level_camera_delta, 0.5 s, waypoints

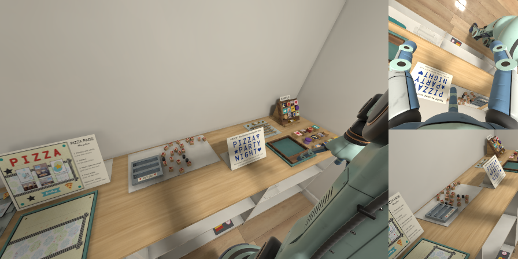R 499 422 295, 0 100 0, -93 0 -38, 142, tips 0 -82 147, 71 41 147, -71 41 147. Base. Camera 736, 0 62 79, 100 0 0

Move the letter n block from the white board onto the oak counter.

R500500500500500500444t500521504i467481505m533481505 B500500500
